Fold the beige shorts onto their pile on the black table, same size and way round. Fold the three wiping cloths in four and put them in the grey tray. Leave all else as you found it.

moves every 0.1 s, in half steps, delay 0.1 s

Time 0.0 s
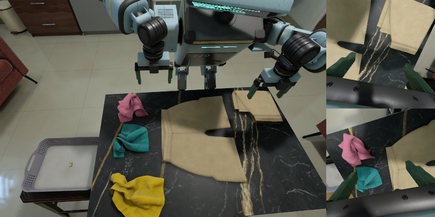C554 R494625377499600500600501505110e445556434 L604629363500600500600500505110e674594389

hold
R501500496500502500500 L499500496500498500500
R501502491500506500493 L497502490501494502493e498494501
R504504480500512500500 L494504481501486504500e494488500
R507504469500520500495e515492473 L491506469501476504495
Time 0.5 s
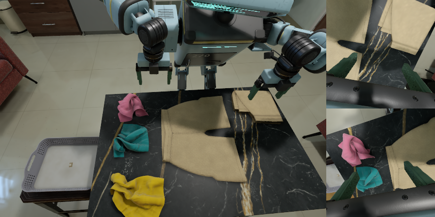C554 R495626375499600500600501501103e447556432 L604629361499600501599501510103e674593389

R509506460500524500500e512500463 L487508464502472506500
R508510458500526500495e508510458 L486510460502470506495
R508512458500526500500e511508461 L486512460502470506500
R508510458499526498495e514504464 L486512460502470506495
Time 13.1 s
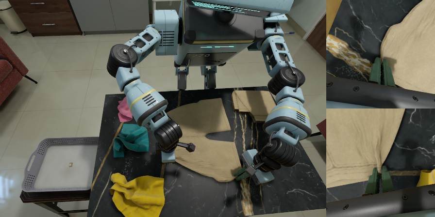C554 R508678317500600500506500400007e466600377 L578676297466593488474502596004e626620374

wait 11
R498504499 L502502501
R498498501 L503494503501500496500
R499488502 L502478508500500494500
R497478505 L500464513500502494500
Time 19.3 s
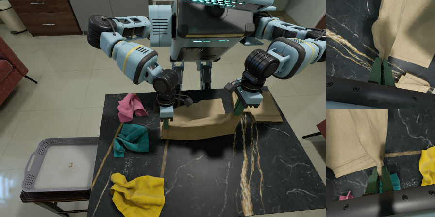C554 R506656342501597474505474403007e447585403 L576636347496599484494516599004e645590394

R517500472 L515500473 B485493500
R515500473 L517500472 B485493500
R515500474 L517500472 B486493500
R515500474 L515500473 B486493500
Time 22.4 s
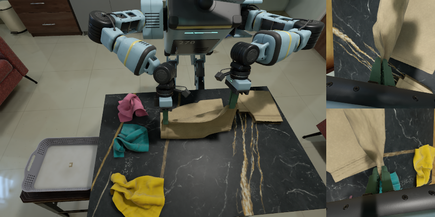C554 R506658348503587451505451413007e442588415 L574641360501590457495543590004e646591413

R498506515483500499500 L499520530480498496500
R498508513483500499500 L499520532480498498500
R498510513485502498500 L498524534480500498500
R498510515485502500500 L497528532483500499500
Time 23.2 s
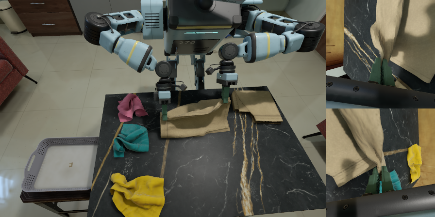C554 R506661355503574433504433426007e437592418 L574652373504575434496566575004e647595412

R498514513487500498500 L497536530483500499500
R498514515487500498500 L499534530483500499500
R500514515489500499500 L499534530487500500500
R500516515492500500500 L499536530492500500500
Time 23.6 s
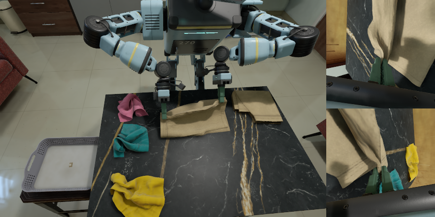C554 R505664358505567426504426433007e435596418 L573659380504566425497575566004e643600410

R498516513492500500500 L498536528494500500500
R498516513492500500500 L497534526493500498500
R499512511 L500526519493500498500
R500508506498502499500 L500516513
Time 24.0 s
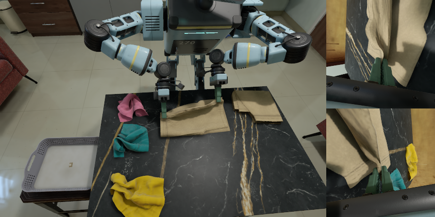C554 R505668361505562422504422438007e435599417 L573667386504562422497578562004e639606408

R499504502 L502508506
R498502501498500501500
hold
R500500500 L500500500
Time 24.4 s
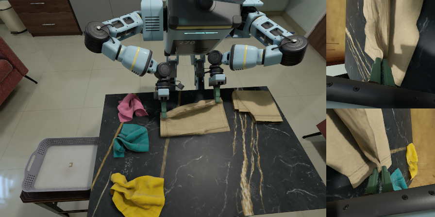C554 R505668361504561421504421439007e435600417 L573668387504562421497579562004e639607408

hold
R502500501 L500502500
R502502501
R505504503 L499504502498498501500
R506504505 L497506503
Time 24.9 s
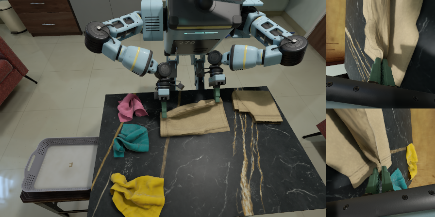C554 R506669362504561421504421439007e436600417 L573669387504562421497579562004e639607407

R506504505 L499506502
R506504505
L500502500
hold
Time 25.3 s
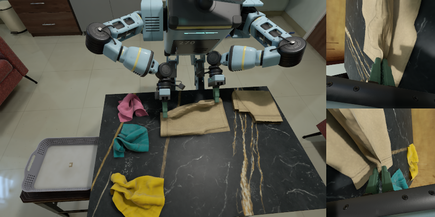C554 R507669363504561421503421439007e436601416 L572670387505561421496579561004e638608407

L498500501
hold
hold
hold
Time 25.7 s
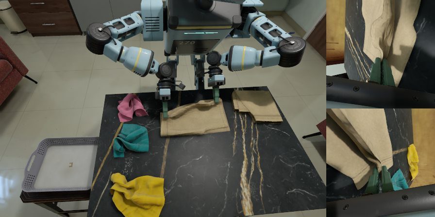C554 R507669363504561421504421439007e436601416 L572670387505561421496579561004e638608407

hold
R500498500500500500497 L500500500500500500508
hold
R500500500502500499504 L500500500500500500510
L500500500500500500506
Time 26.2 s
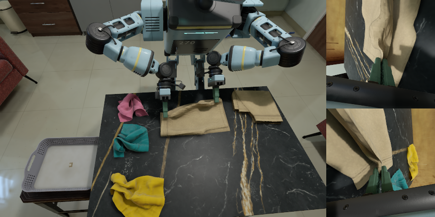C554 R507669363504562422503421438010e436601416 L572670387505561421496579561004e638608407

R498500501500500500507 L500500500500500500511
L500498500
R498498501500500500508 L501498502500500500507
R501498502 Le500494500
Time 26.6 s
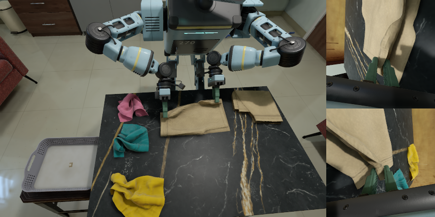C554 R507669363504562422503421438025e436600416 L572669387505561421496579561022e638608407

R501498504500500500504 L499498502500502500504
R500498506502500499500 L497498505502502499500
R499498511504500501500 L500498513504500501500
R498496521506500500500e490502507 L498496521506500500500
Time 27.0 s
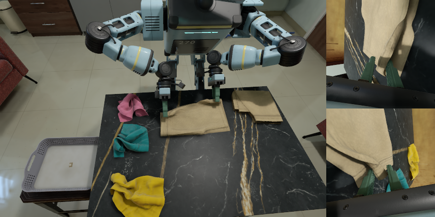C554 R507669364504563423503422437029e436600416 L572669389504563422497578563026e638607407

R499496532511500501503e491496511 L497494532511500501504
R497492545517500501500 L496490543517500501500
R496486549523498501500 L498484549523500501504
R498476549528498502500 L497474545528500502500e508474506
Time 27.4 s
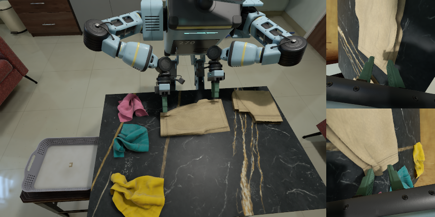C554 R506667373504572431504430428032e433596419 L572667397504571430496570571034e638606407

R497472545530498503507 L499472536532502501505
R497470532531494505500 L504470520531506499500
R496470522531492505505 L509468510530508497505
R496470516531490505500 L516468504530508497500
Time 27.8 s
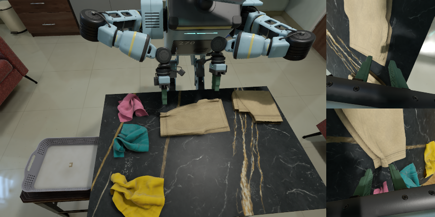C554 R505660380504585448509448415044e432588424 L572660402502585448500552585044e644600410

R494468514531490507505 L521468500530510497505
R491466513530490508500 L526466496530510497500
R490464514529490506505 L531464493531510499505
R487464512529490506500 L534464488529510499500
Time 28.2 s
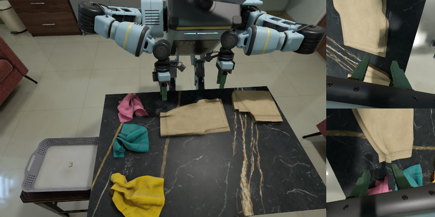C554 R503653383503595468517468407054e432583427 L578653402501595469507531595054e654597416

R490468509526490504500 L533468484525508499500
R494476506520494502500 L524478484518506499500
R495484504511496503500 L515486489512504498500
L507494496
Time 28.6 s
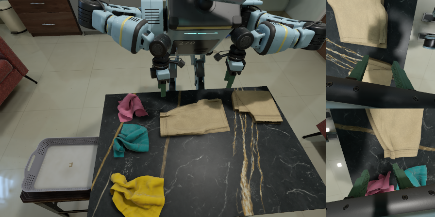C554 R502648384501598483523483404054e433580427 L583648399500598483512517598054e659596419

hold
hold
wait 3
R499502498
hold
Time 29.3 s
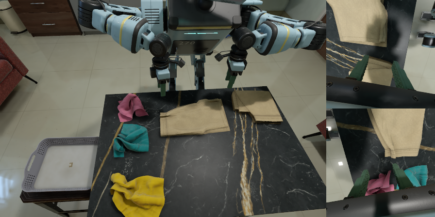C554 R502648384501599483523483404054e433580427 L583647399500599483512517598054e660596419

hold
hold
R500504487498502499495 L495506491498498499495
R503512470498504499478 L490516480496496499479
R505522448495508497500 L479528465494492500500e478506484
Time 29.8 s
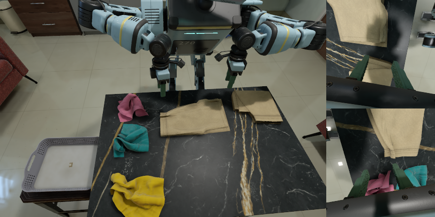C554 R502648382501598482522482404042e434581426 L583648398501598482511518598042e658597418

R507530429491510497479e520516471 L473536452490490501479
R509536426486512496500e522522468 L472540450488488502500
R509538433486512496482 L474544456488488502481
R507538448488512495500 L482542468486488502500
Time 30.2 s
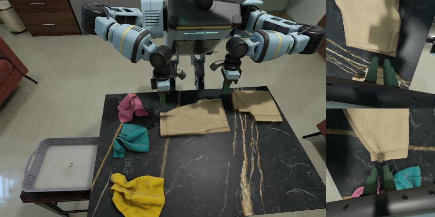C554 R503655368502597475515475404007e438584420 L577656388502597475503525597007e651600413

R505540461489510497500 L487540479488490502500
R504544472489508497500 L491540486490494503500
R504548478491506499500 L495542491492496502500
R503550482493504498500 L498542494492496500500
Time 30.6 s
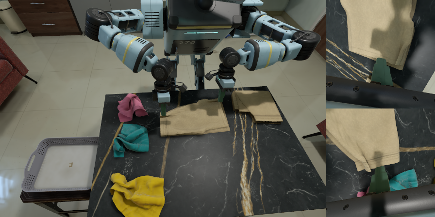C554 R504664360502595467507467406000e441588416 L574665384502595468497532595000e649605412

R502544487493502498500e505526488 L496536495494498500500
R500532494496502499500e501524491 L497526497494498502500
R501518498496502499500e499514496 L500516500496498501500
R500508506 L500508508
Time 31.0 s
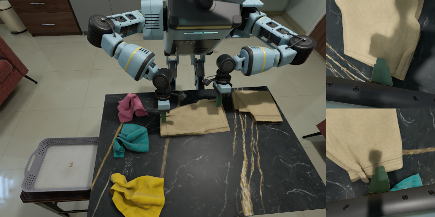C554 R504673358502593464505464407000e442592414 L574672383502593463495537593000e648609411

R500506519 L499504517
R497502526 L497502526
R497502530 L499502532498500501500
R497502532 L500504534
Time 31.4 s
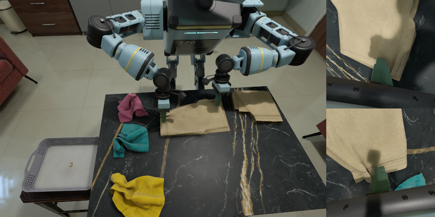C554 R504674362502593463505463407000e440592415 L573673387502593463495537593000e648609411

R499500532 L499502532
R498502528 L498502528
R497502526 L497502526e493494498
R497504526 L497504526
